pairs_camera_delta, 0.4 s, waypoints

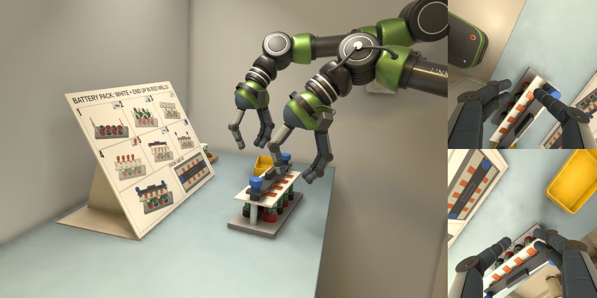R 68 -17 927, -1 97 24, 87 -11 48, 35, tips 0 -27 146, 12 26 147, -12 26 147. L 137 43 701, -16 96 23, -98 -14 -11, 36, tips 0 27 145, 12 -26 147, -12 -26 147. Base. Camera 348, 4 -97 -25

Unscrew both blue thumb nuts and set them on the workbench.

R: position x=+10 y=-1 z=-4 rotation rx=+0.3 ry=+0.1 rz=-0.5 grip=-2 thumb thumb_x=+0 thumb_y=+1 thumb_z=+0 index index_x=+0 index_y=-1 index_z=+0 middle middle_x=+0 middle_y=-1 middle_z=+0 | L: position x=-9 y=-5 z=+1 rotation rx=-0.1 ry=+0.3 rz=-1.3 grip=-4 thumb thumb_x=+0 thumb_y=-4 thumb_z=-1 index index_x=+0 index_y=+3 index_z=+0 middle middle_x=+0 middle_y=+3 middle_z=-1 | base forward=+0 left=+0 turn_left=+0.0
